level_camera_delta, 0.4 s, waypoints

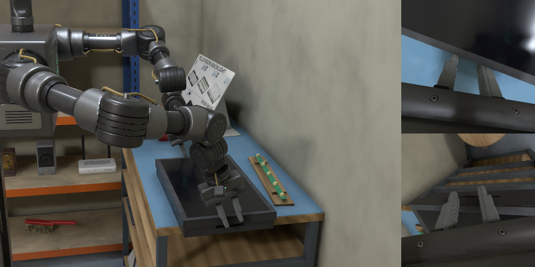R 104 649 1195, 34 94 5, -91 34 -24, 30. L -7 650 1630, 32 94 12, -91 34 -22, 30. Camera 1519, 1 33 94, 100 -3 0

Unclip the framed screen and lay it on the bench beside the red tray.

R498464509502499500501 L501464491498500499500
